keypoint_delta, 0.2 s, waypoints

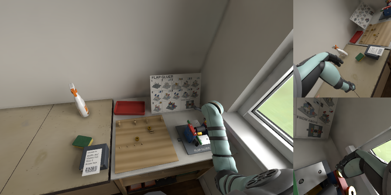R 399 560 424, -1 100 1, 81 0 59, 0, tips 23 41 99, 18 44 103, 3 55 106. L -467 279 57, 0 100 0, -14 0 -99, 64, tips 13 -1 104, 17 -78 106, 3 -77 105. Base. Head -22 36. Camera 1398, 3 66 75, 100 -4 0

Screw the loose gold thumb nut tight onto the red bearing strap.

R502500493490499492511499507t494486504i500503501m500505500 L499500497501500501501499501t500500500m500500500 B500500500 E501500
